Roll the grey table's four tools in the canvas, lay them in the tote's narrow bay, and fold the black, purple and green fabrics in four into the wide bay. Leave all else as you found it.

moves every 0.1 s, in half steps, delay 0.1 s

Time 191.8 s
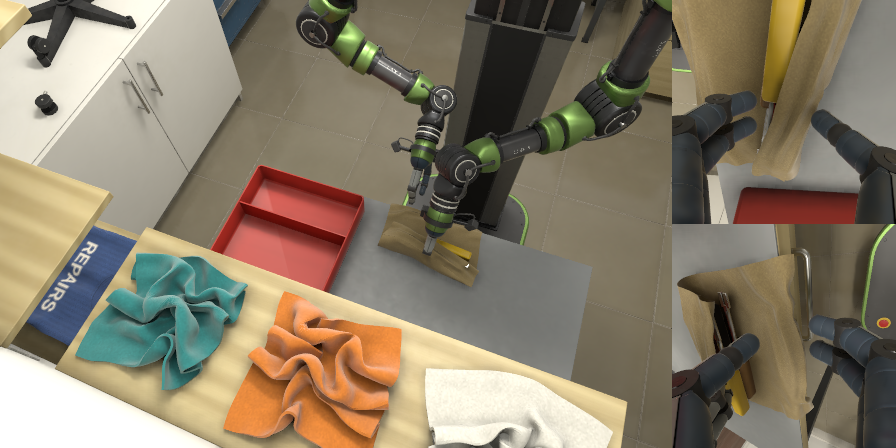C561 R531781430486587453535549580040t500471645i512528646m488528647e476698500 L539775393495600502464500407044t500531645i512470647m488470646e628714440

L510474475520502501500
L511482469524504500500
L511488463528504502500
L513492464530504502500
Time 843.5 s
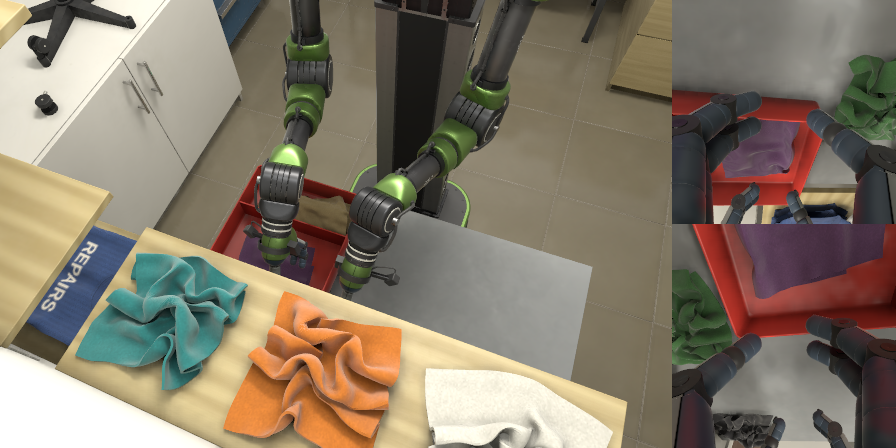C561 R458751363508599489540507591036t500473646i512526647m488526647e469712470 L490751351485599498467493406036t500527646i512474647m488474647e558712435

Re499526490 Le495526493
R500498500e499532490 Le493532491
Re498536488 Le493536491
Re498538486 Le492538489
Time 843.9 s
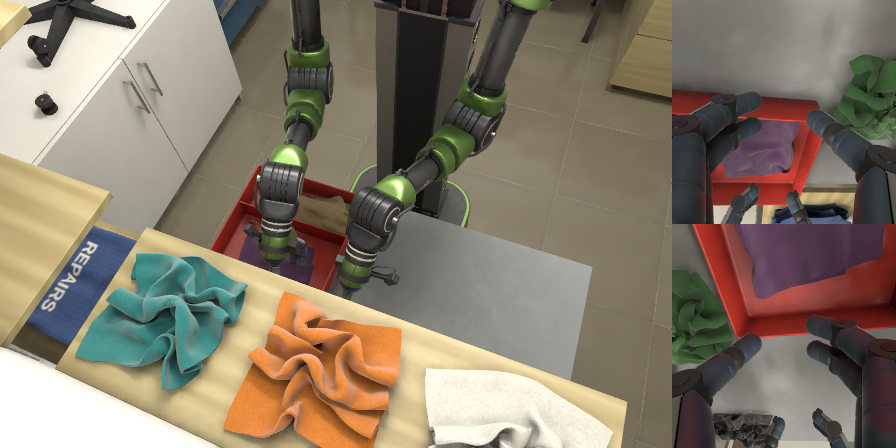C561 R458751363508599489540507591036t500473646i512526647m488526647e469717469 L490751351485599498467493406036t500527646i512474647m488474647e558717435

Re498540484 L500496502e490540488
Re498542484 Le490542486
Re499544482 Le488544486
Re499544480 Le488544484
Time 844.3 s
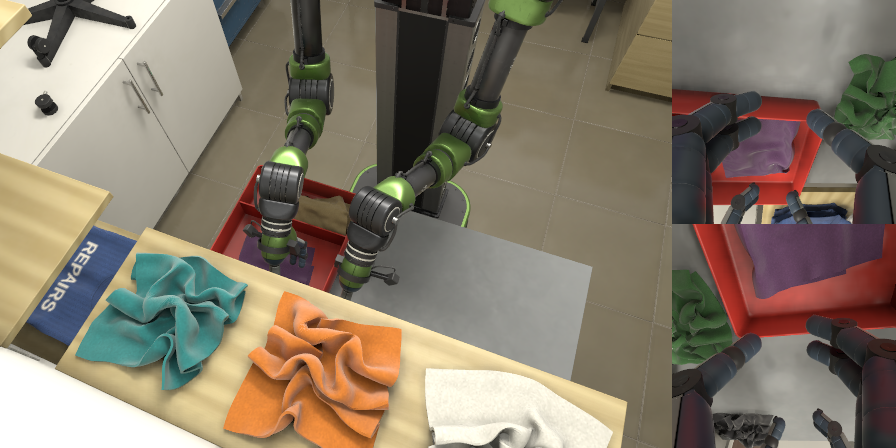C561 R458751363508599489540507591036t500473646i512526647m488526647e468724467 L490751351484599498467493406036t500527646i512474647m488474647e556724433

Re499544480 Le486544484
Re497544477 Le487544482
Re497544477 Le487544482
Re498542475 Le485542482
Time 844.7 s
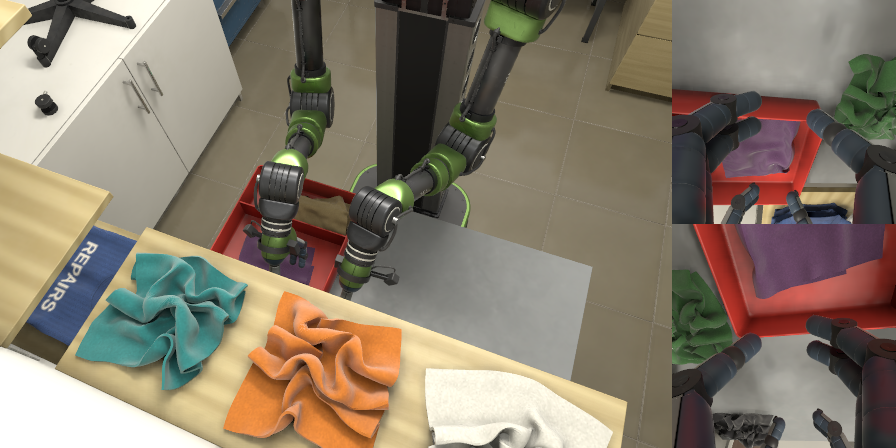C561 R458751363508599489540507591036t500473646i512526647m488526647e468732464 L490751351485599498467493406036t500527646i512474647m488474647e554732431

Re498540475 Le485540480
Re498540475 Le485540480
Re498540473 Le485540480
Re498540473 Le483540479
